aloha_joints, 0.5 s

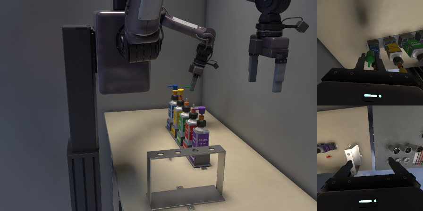R joints 4 136 3 114 -74 44 120, 376 -400 450, 0 0 -100, 0 -100 0, 110. L joints 112 51 -132 79 -84 20 -86, 466 423 234, -25 8 -97, -30 -95 0, 27. Torso joints 818. Base. Camera -83 -1129 634, 22 93 -29, 97 -23 1
[1.954, 0.885, -2.309, 1.375, -1.462, 0.344, -1.508, 0.25, 0.078, 2.366, 0.050, 1.995, -1.300, 0.769, 2.095, 1.00, 0.818, 0.000, 0.000, 0.000]

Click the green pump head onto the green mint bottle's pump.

[2.109, 0.790, -2.323, 1.710, -1.398, 0.478, -0.946, 0.00, 0.079, 2.363, 0.049, 1.998, -1.298, 0.765, 2.097, 1.00, 0.819, 0.000, 0.000, 0.000]
